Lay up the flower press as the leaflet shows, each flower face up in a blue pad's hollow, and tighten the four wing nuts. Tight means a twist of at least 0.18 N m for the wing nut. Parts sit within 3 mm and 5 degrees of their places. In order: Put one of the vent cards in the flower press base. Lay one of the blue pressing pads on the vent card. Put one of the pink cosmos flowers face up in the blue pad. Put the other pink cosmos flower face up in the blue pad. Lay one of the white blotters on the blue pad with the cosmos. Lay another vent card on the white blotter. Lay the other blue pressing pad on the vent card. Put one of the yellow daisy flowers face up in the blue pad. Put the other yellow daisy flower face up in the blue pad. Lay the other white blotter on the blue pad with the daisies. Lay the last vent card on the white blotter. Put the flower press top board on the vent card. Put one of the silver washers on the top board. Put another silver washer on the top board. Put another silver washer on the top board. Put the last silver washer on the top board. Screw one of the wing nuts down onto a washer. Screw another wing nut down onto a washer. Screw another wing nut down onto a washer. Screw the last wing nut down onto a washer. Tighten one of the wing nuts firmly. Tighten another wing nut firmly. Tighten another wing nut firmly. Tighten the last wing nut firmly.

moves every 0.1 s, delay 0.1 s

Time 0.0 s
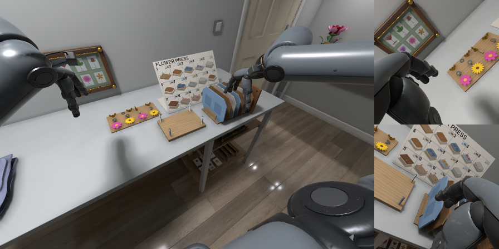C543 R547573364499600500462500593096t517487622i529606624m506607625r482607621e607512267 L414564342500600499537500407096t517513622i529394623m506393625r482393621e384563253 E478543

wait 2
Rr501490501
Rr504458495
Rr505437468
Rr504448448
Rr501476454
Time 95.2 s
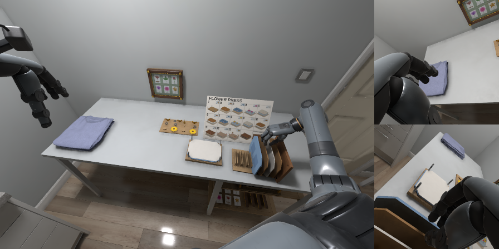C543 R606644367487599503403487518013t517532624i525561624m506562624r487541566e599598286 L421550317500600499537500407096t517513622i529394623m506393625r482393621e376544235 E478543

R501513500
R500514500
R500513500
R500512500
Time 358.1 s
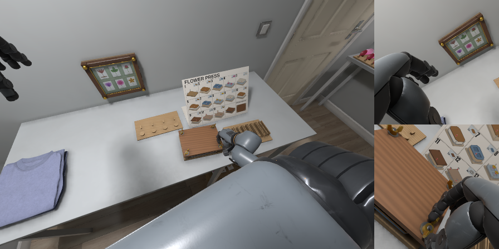C554 R546668336500600500469500595009t516528623i525563625m506544575r487540567e599597239 L412546311500600499547499412096t517513622i529394623m506393625r482393621e376540224 E472555

R500500499501518499500e474516485
R500500500500518499500t504502500
R500500500500517500500
R500500500500517500500
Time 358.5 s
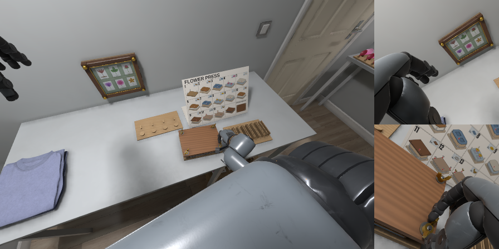C554 R546668336500600500495500600009t516528623i525563625m506544575r487540567e588604233 L412545311500600499547500412096t517513622i529394623m506393625r482393621e376540224 E472555

R500500500500517500500
R500500499500518500500t505502501e478510497
R499500499500518500500t505503501e487507502
R500500500500517499500i500500499e493506506
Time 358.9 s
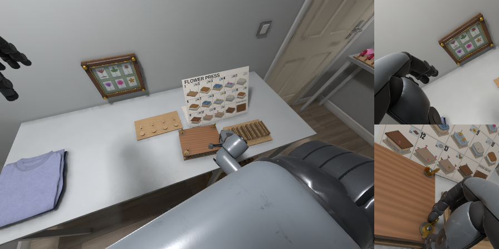C554 R546668335499600500520500598009t516528623i525563625m506544575r487540567e578609230 L412545311500600499547500412096t517513622i529394623m506393625r482393621e376540224 E472555

R500500501500517499500t505503500e495506508
R500500501500518500500e496506509
R500500501501517500500t505503499i500499500e497506510
R500500501501515500500t506503499e500505511
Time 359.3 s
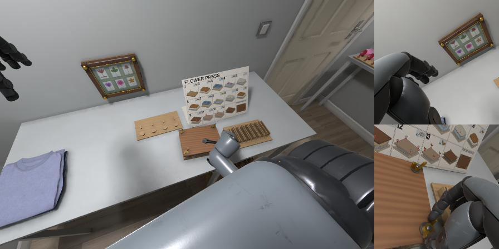C554 R546668335500600500545500589009t516529624i525564624m506544575r487540567e575612233 L412546311500600499547500412096t517513622i529394623m506393625r482393621e376540224 E472555

R500500501500513500500e503504512
R500500501500508500500i500499500
Rt507503499
hold
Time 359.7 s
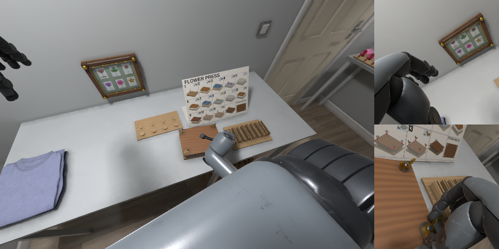C554 R546668335500600500560500580009t515529624i525564625m506544575r487540567e576613236 L412545311500600499547500412096t517513622i529394623m506393625r482393621e376540224 E472555

Rt508503499i500499500
hold
hold
Rt508504500i500499500
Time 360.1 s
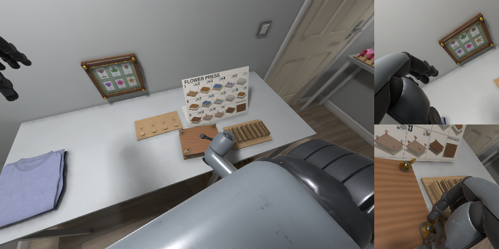C554 R546668335500600500559500580009t516528623i525564625m506544575r487540567e576613237 L412545311500600499547500412096t517513622i529394623m506393625r482393621e376540224 E472555

hold
Rt509504500
hold
hold
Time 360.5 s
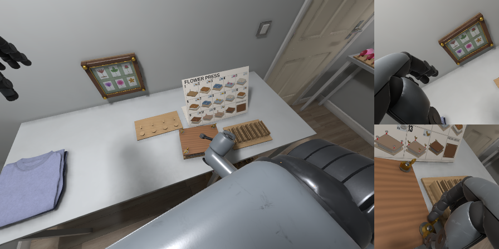C554 R545668335500600500559500581009t516528624i525564625m506544575r487540567e576613237 L412545311500600499547500412096t517513622i529394623m506393625r482393621e376540224 E472555

hold
Rt508505499
hold
R500500500500499500500
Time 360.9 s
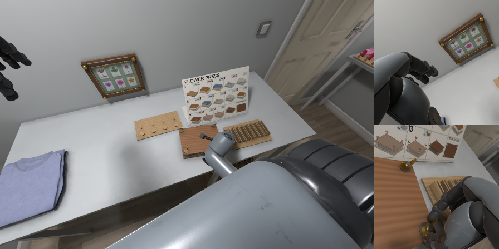C554 R545668335500600500559500581009t517528624i525564625m506544575r487540567e576613237 L412545311500600499547500412096t517513622i529394623m506393625r482393621e376540224 E472555

R500500501500495500500
R501500501500491500500i500498500
R501499501500486500500e519491502
R500497501499483500500
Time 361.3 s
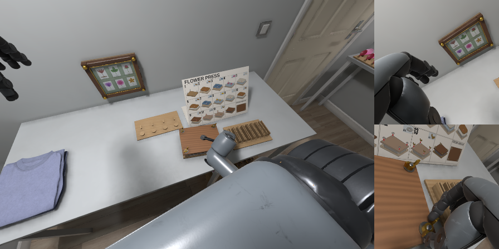C554 R546668335500600500552500585009t519529624i525564625m506544575r487540567e579611236 L412545311500600499547500412096t517513622i529394623m506393625r482393621e376540224 E472555

R500493501500482500500
R499490502500482500500t502504499
R497489502500482500500i500499499
R495492502500482500500t498501500i500501500e523485510
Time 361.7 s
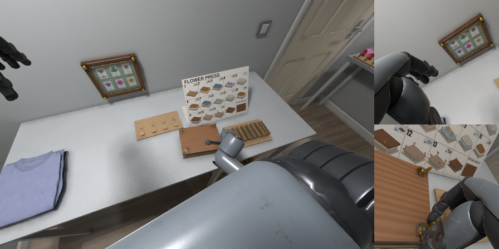C554 R545665336500600500527500596005t523531623i525563625m506544575r487540567e589606237 L412545311500600499547500412096t517513622i529394623m506393625r482393621e375540224 E472555

R492495504500481500500t495497501
R491497505499481500500t494497501
R491496505499482501500t496497500
R491496504500482501500
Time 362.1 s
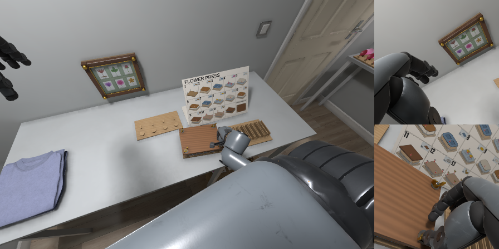C554 R542663337501600500498500600006t519531624i525563625m506544575r487540567e598600243 L412545311500600499547500412096t517513622i529394623m506393625r482393621e376540224 E472555

R491496504500481500500
R491496504500481500500
R491496505500482500500
R491497505500481500500e516480528
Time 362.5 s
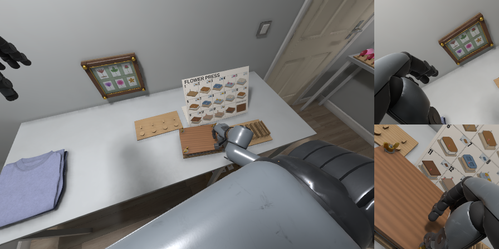C554 R538661339500600500470500595008t517529623i525563625m506544575r487540567e606593251 L412545311500600499547500412096t517513622i529394623m506393625r482393621e376540224 E472555

R490497504500481501500e515477530
R490498504499482501500e512478530
R491499504499482500500
R490499504500481500500
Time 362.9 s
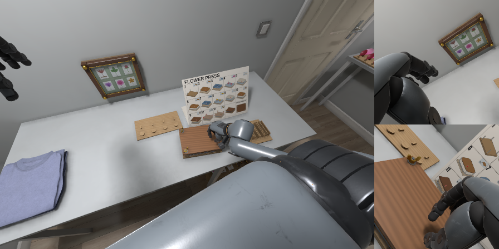C554 R534660341500600500444500583008t517529623i525563625m506544575r487540567e612585264 L412546311500600499547500412096t517513622i529394623m506393625r482393621e376540224 E472555

R490500504500481500500
R490500505500481500500
R490499505500481500500
R491499504499482501500
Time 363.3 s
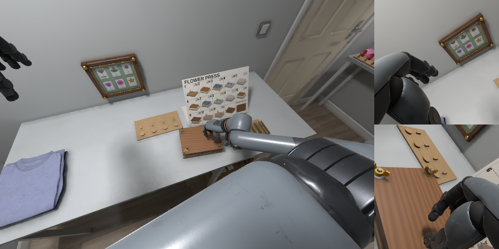C554 R529660343500600500423500563008t517529623i525563625m506544575r487540567e614575279 L412546311500600499547500412096t517513622i529394623m506393625r482393621e376540224 E472555

R491500504499482501500
R490500504500481500500
R490499504500481500500
R491499504499482500500
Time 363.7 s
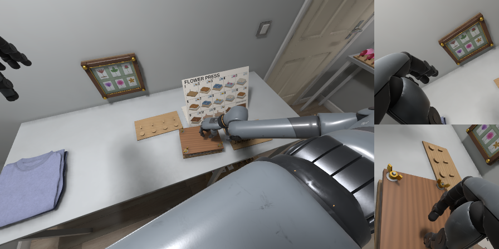C554 R525660345500600500408500539008t517529623i525563625m506544575r487540567e611564295 L412546311500600499547500412096t517513622i529394623m506393625r482393621e376540224 E472555

R491499504499482500500
R491500503500481500500
R490500503500481500500
R489499502499481500500
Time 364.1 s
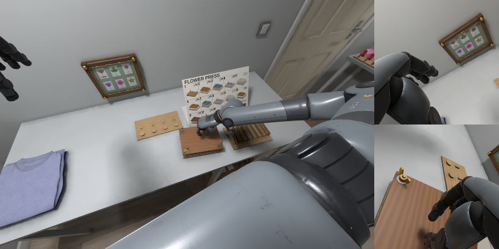C554 R521660347500600501401500512008t517529623i525563625m506544575r487540567e605559305 L412546311500600499547500412096t517513622i529394623m506393625r482393621e376540224 E472555

R489499503499481500500
R490500503499481500500
R490500503500481500500
R490499504500481500500
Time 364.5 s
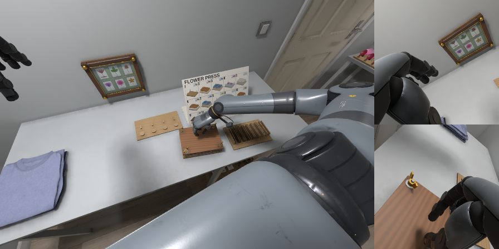C554 R517660348500600500401500483008t517529623i525563625m506544575r487540567e600565310 L412546311500600499547500412096t517513622i529394623m506393625r482393621e376540224 E472555

R490499504500481500500
R490500503500481500500
R490500503500481500500
R490500503500482500500
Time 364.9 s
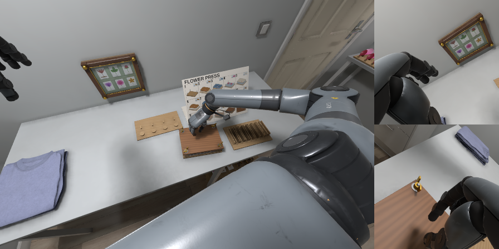C554 R512660349500600500411500455008t517529623i525563625m506544575r487540567e594571314 L412546311500600499547500412096t517513622i529394623m506393625r482393621e376540224 E472555

R491500503499482499500
R493500502499486499500
R496500502500493500500
hold
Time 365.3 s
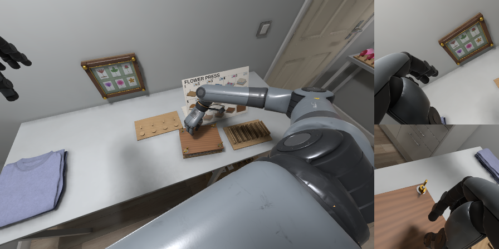C554 R508660351500600499425500434008t517529623i525563625m506544575r487540567e586575319 L412546311500600499547500412096t517513622i529394623m506393625r482393621e376540224 E472555

hold
hold
hold
R496500501500492500500
